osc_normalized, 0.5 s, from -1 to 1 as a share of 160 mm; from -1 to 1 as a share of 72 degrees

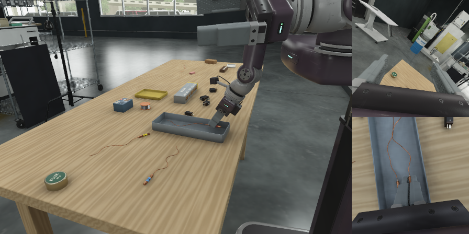R 360 -5 40, 48 -11 -87, -20 -98 1, 7. L 362 401 414, 99 12 -7, 14 -90 41, 94. Base. Camera 315 827 431, 20 -89 -41, -98 -21 -2

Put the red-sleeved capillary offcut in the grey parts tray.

[0.002, -0.003, -0.097, 0.003, 0.002, 0.000, 1.00, -0.001, 0.000, 0.001, 0.000, 0.000, 0.000, -1.00, 0.000, 0.000, 0.000]
